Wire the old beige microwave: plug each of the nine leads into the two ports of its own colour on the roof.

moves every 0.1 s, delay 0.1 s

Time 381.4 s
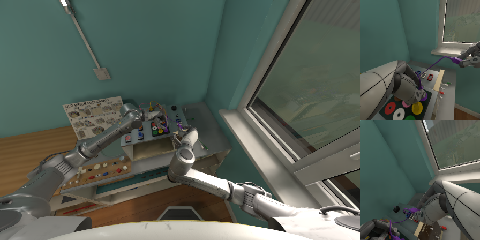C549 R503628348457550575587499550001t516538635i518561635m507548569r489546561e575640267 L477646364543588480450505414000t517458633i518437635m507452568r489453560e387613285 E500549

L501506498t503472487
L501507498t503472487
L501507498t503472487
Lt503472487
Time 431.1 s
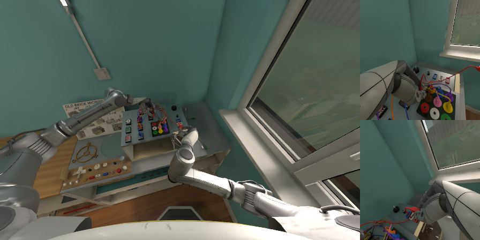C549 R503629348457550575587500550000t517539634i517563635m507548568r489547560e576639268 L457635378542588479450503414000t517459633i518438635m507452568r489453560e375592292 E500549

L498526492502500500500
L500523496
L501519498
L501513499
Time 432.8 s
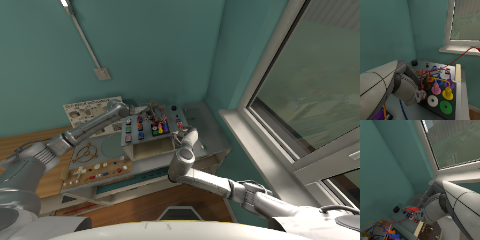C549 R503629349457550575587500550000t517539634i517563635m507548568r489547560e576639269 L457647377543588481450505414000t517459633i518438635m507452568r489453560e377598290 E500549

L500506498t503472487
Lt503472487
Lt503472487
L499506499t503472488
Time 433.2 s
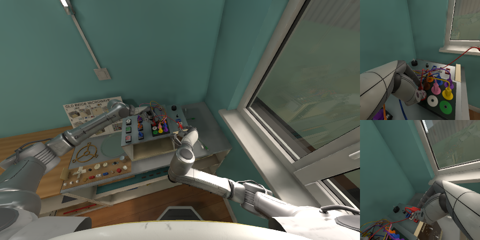C549 R503629349457550575587500550000t517539634i517563635m507548568r489547560e575639269 L457647377543588481450505414000t517459633i518438635m507452568r489453560e377598290 E500549

Lt503472488
Lt503472488
L498505500t503472488
Lt503472488
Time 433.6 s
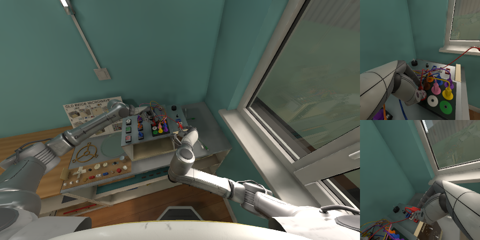C549 R503629349457550575587500550000t517539634i517563635m507548568r489547560e575639269 L457647377543588481450506414000t517459633i518438635m507452568r489453560e377598290 E500549

L497505500t503472487
Lt503472487
L498506498t503472487
Lt503472488
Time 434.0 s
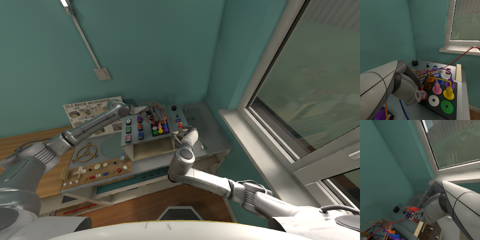C549 R503629349457550575587500550000t517539634i517563635m507548568r489547560e575639269 L456647378543588481450505414000t517459633i518438635m507452568r489453560e376598290 E500549

L500507498t503472488
L501508498t503472488
Lt503472488
Lt503472487
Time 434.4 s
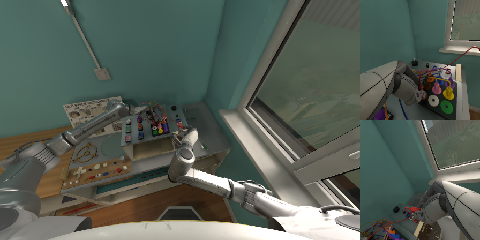C549 R503629349457550575587500550000t517539634i517563635m507548568r489547560e575639269 L456647377543588481450505414000t517459633i518438635m507452568r489453560e377598290 E500549

Lt503472487
Lt503472487
Lt503472488
L500506498t503472488
L500509498t503472488
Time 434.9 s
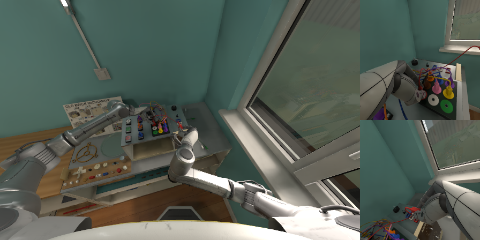C549 R503629349457550575587500550000t517539634i517563635m507548568r489547560e576639269 L456648377543588481450505414000t517459633i518438635m507452568r489453560e377598290 E500549

L499511497t503472487
L499510498t503472487
L499509498t503472488
Lt503472488
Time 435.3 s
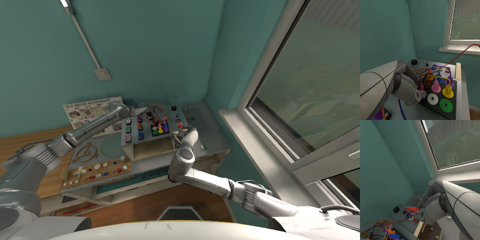C548 R503629349457550575587500550000t517539634i517563635m507548568r489547560e575639270 L456649377543588481450506414000t517459633i518437635m507452568r489453560e377599290 E500549

L499504499t503472488
L499500500t503472488
L499498500t503472487
L499496500t503471487
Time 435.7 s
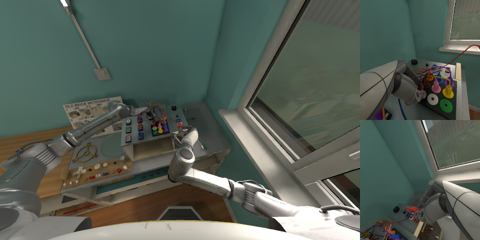C549 R503629349457550575587500550000t517539634i517563635m507548568r489547560e575639269 L456648377543588480450505414000t517459634i518438635m507452568r489453560e377598290 E500549

Lt503471487
Lt503471487
Lt503471487
Lt503471487
Lt503472487
Lt502481492i503520491m500500502r500501502
Lt499501498i500501498m500500505r500503507
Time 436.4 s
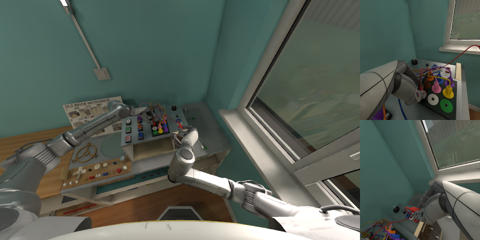C549 R503629348457550575587500550000t517539634i517563635m507548568r489547560e576639269 L457648376543588480450505414000t517459634i518438635m507452568r489453560e377598289 E500549

Lt498515500i499487500m500503509r500501508
Lt497517501i498485500m500501509r500503508
L500498499t497516501i498485501r500501505
Lt499506500i499494500m500499504
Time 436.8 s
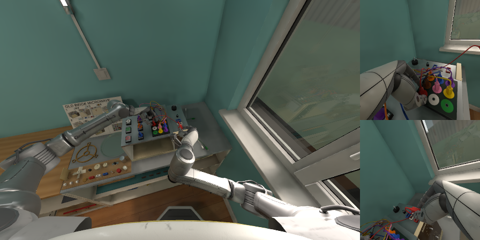C549 R503629348457550575587500550000t517539634i517563635m507548568r489547560e576639269 L456648377542588480450505414021t514475634i516423635m507453578r489457570e377598289 E500549

Lt500501500i500499500
Li500502500
hold
Lt500499500
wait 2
L501493499
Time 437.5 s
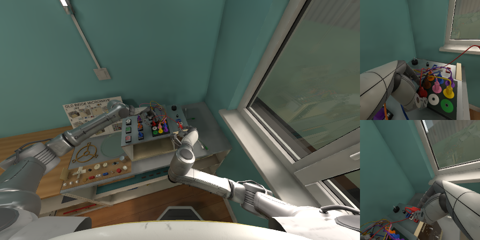C549 R504629348457550575587500550000t517539634i517563635m507548568r489547560e576639269 L456648377542588480450505414022t514476634i516423635m507453580r489456571e377598289 E500549

L501485499
R500499499501500500500 L501475499
R498499498503501500500 L502469498500499500500
R495498498507502500500 L503469496497498500500
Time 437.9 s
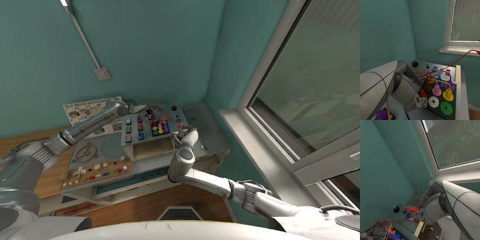C549 R503629349457549576587499550000t517539634i517563635m507548568r489547560e575639268 L456641377542588480450505414022t514476634i516423635m507453580r489456571e375594290 E500549

R492498498511503499500 L506473493494496499500
R490498498512504499500 L509479490491492499500
R490498499513504499500 L511484487488490498500
R490498498513504499500e491499507 L512487485486489498500
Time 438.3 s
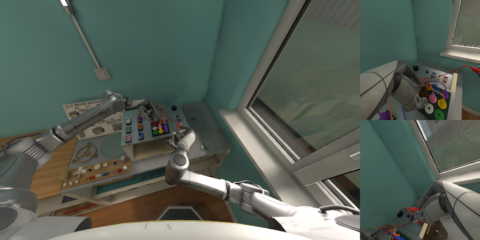C549 R499627349462537584589491544000t517539634i517563635m507548568r489547560e572640269 L459630373545586476458496409022t514476634i516423635m507453580r489456571e373591291 E500549

R491498498512504500500 L513488484485488498500
R494498499509503500500 L513488484485488498500
R496499499506501500500 L513488484485489498500
R499499499503500500500 L513488484485489498500
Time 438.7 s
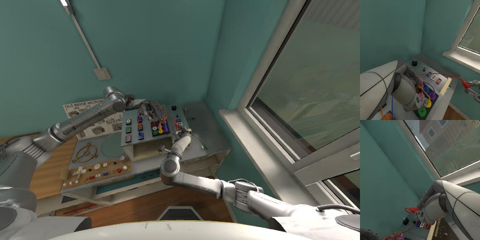C549 R496626349467524591591484538000t517539634i517563635m507548568r489547560e568639270 L464625367553578466474477406022t514476634i516423635m507453580r489456571e373590291 E500549

L513488484485488498500
L512489484485488499500
L512489484484489499500
L513489484485489498500
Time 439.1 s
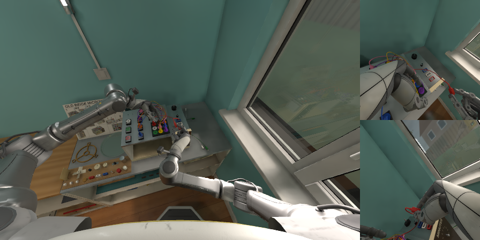C549 R496626349466522591591483538000t517539634i517563635m507548568r489547560e568639271 L469620360562568460489457410022t514476634i516423635m507453580r489456571e374590293 E500549

L513490484485488498500
L514494487485488498500
L515500492485489498500
L517507497485489498500
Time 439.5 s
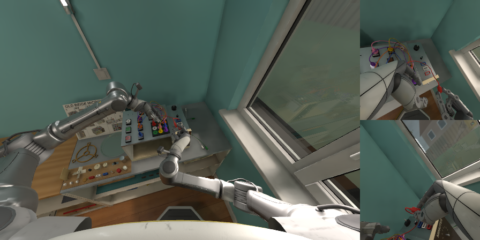C549 R496626349466523591591483538000t517539634i517563635m507548568r489547560e568639271 L475617355571556458503438421022t514476634i516423635m507453580r489456571e376590295 E500549

L517512501486489499500
L514511502490492499500
L510507501494495499500
R500499498 L505503499
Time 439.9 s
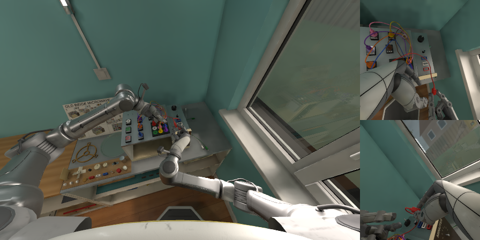C549 R496626349466523591591483538000t517539634i517563635m507548568r489547560e568639270 L481621355578547459511425435022t514476634i516423635m507453580r489456571e380594297 E500549

L502501498499499500500
hold
L501499499
hold
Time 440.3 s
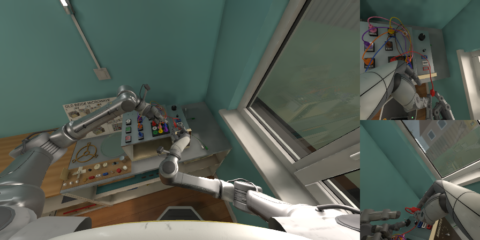C549 R495626349466523591591483538000t517539634i517563635m507548568r489547560e568639270 L482622355579546459512424436022t514476634i516423635m507453580r489456571e381594297 E500549

hold
L502499499
L502499500
hold
L502499499
hold
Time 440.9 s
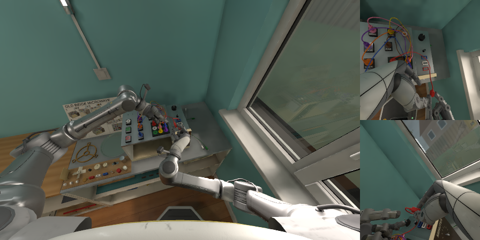C549 R495626349466523591591483538000t517539634i517563635m507548568r489547560e568639270 L482622356579546459512424436022t514476634i516423635m507453580r489456571e381594298 E500549

hold
L504500498t500498500i500503500
L508501498500501501500t501496500i500505500
L515503497500502502500
L520503497500503502500
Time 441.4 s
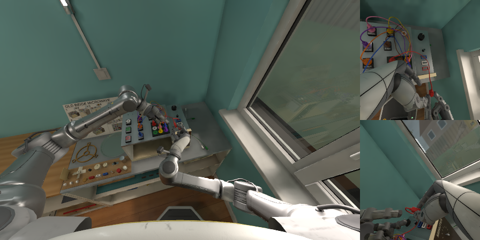C549 R495626349466523591591483538000t517539634i517563635m507548568r489547560e568639271 L484622355578547458512424436018t515473634i516426635m507453580r489456571e384595300 E500549

L521503497t501488497i502512497m500500498r500500498
L518504497500501501500t500499500i500501500m499500500r500500501
L512502498500501501500t500494498i501507498m500500499r500500499
L507501498t499505502i499494502m500500501r500500501
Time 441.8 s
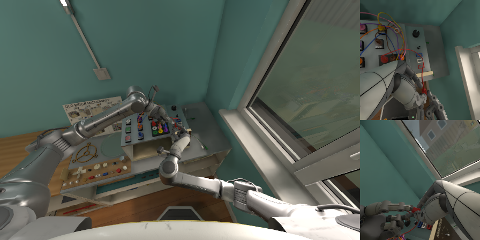C549 R495626349466523591591483538000t517539634i517563635m507548568r489547560e568639270 L492624354576548456511424436008t516467633i517432634m507453579r489456571e388596303 E500549

L504500498i499496501m500500501
Lr500500501
hold
hold
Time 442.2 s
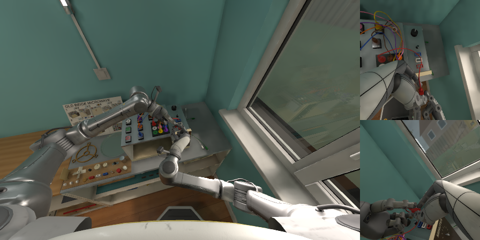C549 R495626349466523591591483538000t517539634i517563635m507548568r489547560e568639270 L493625354575548456511424436014t515471635i516428636m507453580r489456571e389597303 E500549

Lt501495500i500504500
Lt501493500i500505500
Lt501493500i500505500
Lt501494500i501506500
Lt501495500i501506500
Lt501495500i501506500
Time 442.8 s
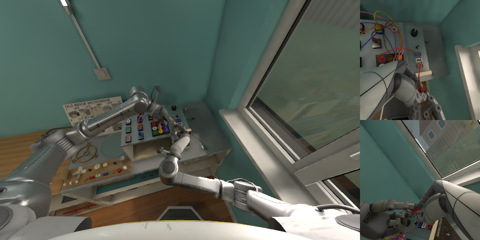C549 R495626349466523591591483538000t517539634i517563635m507548568r489547560e568639270 L493625354576548456511424436003t516463635i517435636m507453580r489456571e389597303 E500549

Lt501494498i501506498
Lt502483493i503516493m500500497r500500497
Lt503475489i504524489
Lt503473488i504524488m500500496r500500497
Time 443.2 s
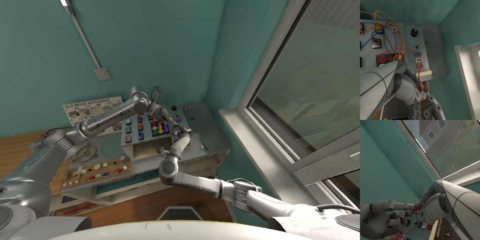C549 R495626349466523591591483538000t517539634i517563635m507548568r489547560e568639271 L493625354575548456511424436000t517461634i518438635m507453579r489456570e389597303 E500549

Lt503472487i504526487m500500497r500500497
Rt501508498i501491497 Lt503472487m500500497r500500497
Rt501507498i501492497 Lt503472488i504527487m500500497r500500497
Rt501507498 Lt503472487m500500497r500499497
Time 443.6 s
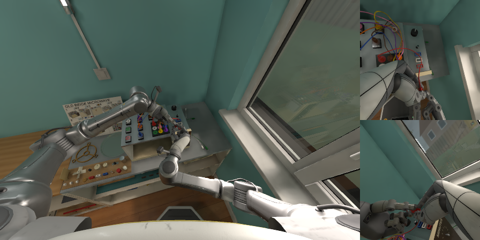C549 R495626349466523591591483538000t517539635i517563635m507548568r489547560e568639271 L493625354575548456511424436000t517460634i517439635m507453575r489456566e389597303 E500549

Rt501507498 Lt503471487i505526487m500500497r500499497
Lt503471487m500500497r500499497
Lt503472487m500500497r500499497
Rt500504499i500496499 Lt503472487m500500497
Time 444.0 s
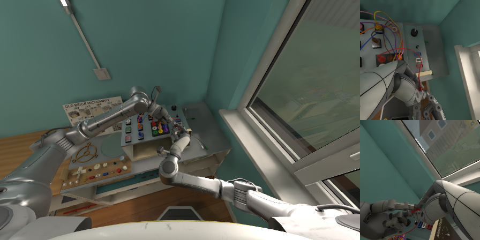C549 R495626349466523591591483538000t517539635i517563635m507548568r489547560e568639271 L493625354575548456511424436000t517460634i518439635m507453571r489455562e389597303 E500549

Rt500501500i500500501 Lt503472487m500499497r500499498
Rt500499500i500501500 Lt503472488r500499499
Lt503472488
Rt500499500i500501499 Lt503472488
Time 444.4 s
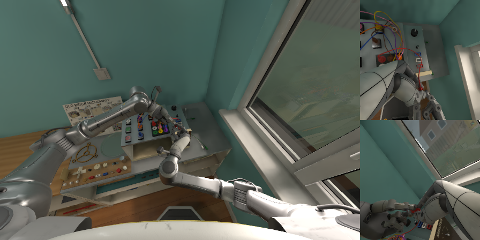C549 R495626349466523591591483538002t516538635i517565636m507548569r489547560e568639270 L493625354576548456511424436000t517460634i518438635m507452568r489454560e389597303 E500549

Rt500499500 Lt503472488
Rt499495500i499505500 Lt503472488
Rt499494499i499505500m500499505r500498505 Lt503472488
Rr500497507 Lt503472488
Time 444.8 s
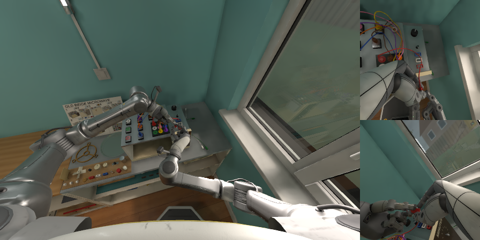C549 R495626349466523591591483538008t516534635i516569635m507548570r489546561e568639270 L493624354576548456511424436000t517460634i518439635m507452568r489454560e389597303 E500549

Ri500501500m500497506r500497507 Lt503472488
Rm499500507r500499506 Lt503472488
R502499498 Lt503472488
R503498495r500500503 Lt503472488
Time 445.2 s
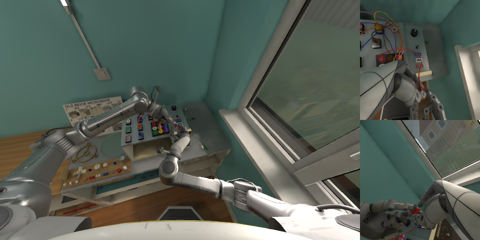C549 R495626349466523591591483538011t515532634i517570635m507546578r489543570e568639270 L493625354576548456511424436000t517460634i518439635m507452568r489454560e389597303 E500549

R504497491m500501502 L500499499501500500500t504472488
R506497488499500500500 L496497497503501501500t504472488
R508497487496499500500 L491496495507503502500t504472488
R510499491492498501500 L488494495511505503500t504472488
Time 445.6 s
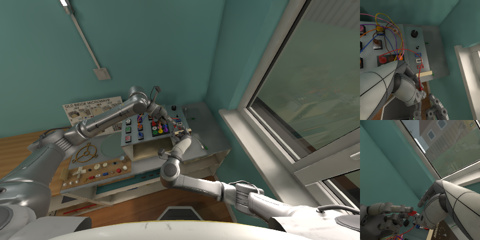C549 R498625344466525591591484539011t515532634i517570635m507547580r489543571e570640267 L491624354574552457511427432000t517460634i518439635m507452568r489454560e387596302 E500549

R512502497487496501500 L487491494514506504500t504472488
R514503501485495501500e507503487 L488489495516507504500t504472488
R514503503484495501500e504504486 L492488496516507504500t504472488
R512502502487496501500 L495487496516507504500t504472488
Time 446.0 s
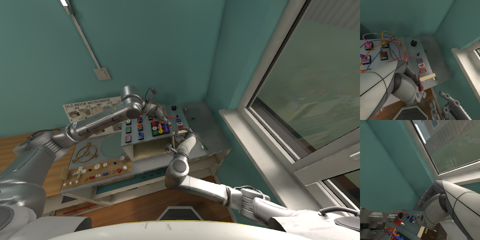C549 R502628344459543581588495547011t515532634i517570635m507547580r489543571e573642262 L485620352567565463507445417000t517460634i518439635m507452568r489454560e381593299 E500549

R508501501491497501500 L495488496517507505500t504472488
R505501500495498500500 L495488496517508505500t504472488
L495488496516508504500t504472488
R501499499499500500500 L495488496516507504500t504472488e491494494
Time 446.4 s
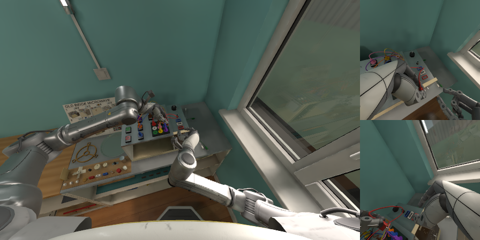C549 R504629345456550575586499550011t515532634i517570635m507547580r489543571e574642262 L482616352558577474500467406000t517460634i518439635m507452568r489454560e378591296 E500549

L495488495517507504500t504472488
L495488495516507504500t504472488
L496489495515507504500t504472488
L496491496513506504500t504472488
